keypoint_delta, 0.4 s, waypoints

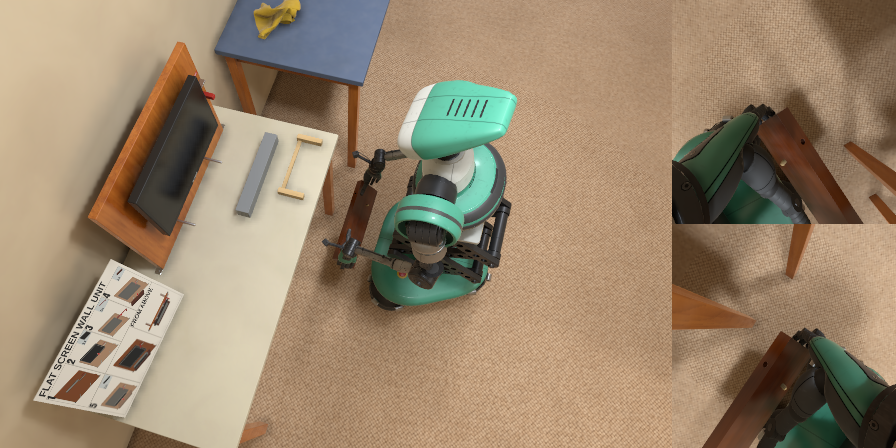R 90 1904 897, -34 69 -64, 15 71 69, 96, tips 15 -36 107, 21 129 107, 4 130 108, -13 131 105, -31 125 83. L 7 1902 633, 8 68 73, 24 -72 65, 96, tips 15 36 106, 21 -130 107, 4 -131 107, -13 -131 104, -31 -125 83. Base. Camera 2302, -2 93 36, 100 2 0

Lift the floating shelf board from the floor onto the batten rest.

R500463493500491497500497491t500500500i499491505m500474508r500500500l499499501 L500463507497491504503497508t499500500i501507504m500528510r500500500l500500500 B500499500
